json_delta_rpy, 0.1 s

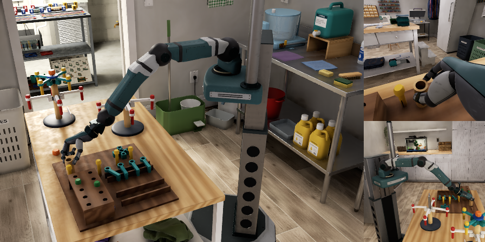R 662 508 79, 4 66 -75, 100 -7 0, 15, tips 15 26 124, 15 69 125, 7 44 67. Base. Camera -40 1785 978, 15 -88 -46, -98 -17 0

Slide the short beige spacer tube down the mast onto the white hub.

{"arm": {"position": {"x": -2.8, "y": -11.8, "z": 13.1}, "rotation": {"roll": 0.0, "pitch": 0.0, "yaw": -0.5}, "grip": 0.01}}
